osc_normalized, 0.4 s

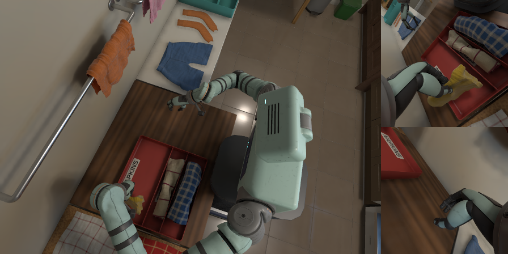R 458 -167 92, 17 4 -98, 95 25 18, 25, tips 13 20 104, 18 58 106, 3 58 106. L 490 278 166, 1 39 -92, 0 92 39, 0, tips 12 -31 105, 17 -43 105, 4 -43 106. Base. Camera 315 278 1024, 4 -38 -92, -95 -31 8

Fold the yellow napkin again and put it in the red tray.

[0.000, 0.002, 0.000, 0.000, 0.000, 0.000, 0.36, 0.000, 0.000, 0.000, 0.000, 0.000, 0.000, 0.000, 0.000, 0.000, -0.006, 0.185, -0.088, 0.168, 0.005, 0.001, 0.99, 0.000, 0.000, 0.000, 0.000, 0.000, 0.000, 0.000, 0.000, 0.000, 0.000, 0.000, 0.000]
